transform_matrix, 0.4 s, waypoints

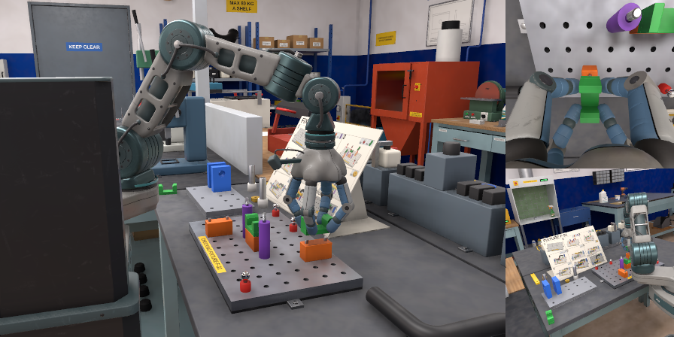R -34 -484 102, 0 1 -100, 74 -67 0, 39, tips 0 -28 156, 30 0 157, 0 29 157, -29 0 157. Base. Camera -790 -143 401, 94 -25 -22, -26 -96 -1
matrix: 0.671 0.741 0.002 -0.034 0.741 -0.671 0.008 -0.484 0.008 -0.004 -1.000 0.102; gripper: 0.039; thumb: 0.000 -0.028 0.156; index: 0.030 0.000 0.157; middle: 0.000 0.029 0.157; ring: -0.029 0.000 0.157
base: 0.000 0.000 0.000

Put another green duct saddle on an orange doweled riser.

matrix: 0.673 0.740 -0.002 -0.033 0.740 -0.673 0.004 -0.484 0.002 -0.004 -1.000 0.094; gripper: 0.024; thumb: 0.000 -0.016 0.151; index: 0.010 -0.001 0.148; middle: 0.000 0.009 0.147; ring: -0.008 -0.001 0.147
